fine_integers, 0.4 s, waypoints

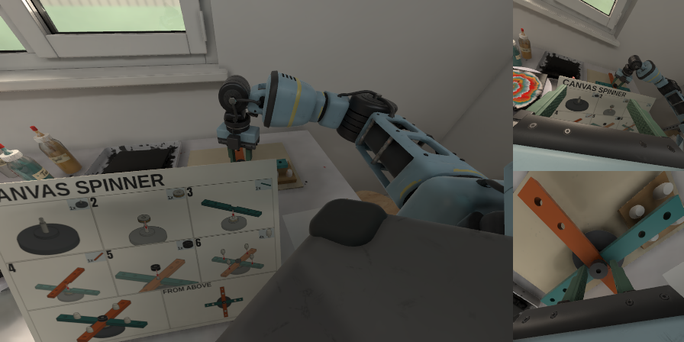R 541 -311 83, -1 0 -100, -87 -49 0, 42. L 432 126 351, 57 -72 -39, -70 -68 21, 110. Base. Head -43 43. Camera 200 -57 432, 53 -51 -68, -69 -73 0
54079,-31127,8275,27159,-15788,-96,4188,43193,12553,35092,21016,-7296,12401,11000,0,0,0,-7588,7441

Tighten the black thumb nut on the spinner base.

54090,-31148,8258,31369,-2549,-93,4188,43192,12556,35089,21016,-7296,12402,11000,-15,2,-1,-7583,7440
